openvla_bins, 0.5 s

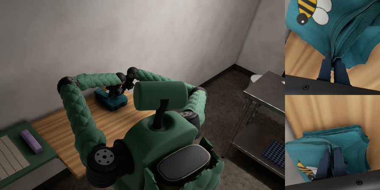R -159 -36 2084, -42 61 67, 64 72 -25, 7. L -246 11 1999, -41 61 68, 82 57 -1, 8. Camera 2153, 13 -80 -59

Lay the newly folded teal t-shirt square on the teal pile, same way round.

133 139 130 110 137 111 18 133 139 129 118 142 109 9
